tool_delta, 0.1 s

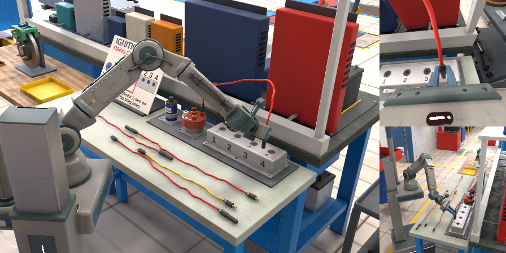R 286 814 1378, 54 62 57, 73 0 -69, 16. Base. Camera 983, 1 49 87, 100 -1 0

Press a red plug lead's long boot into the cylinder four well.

R513512531500501500484 B500500500
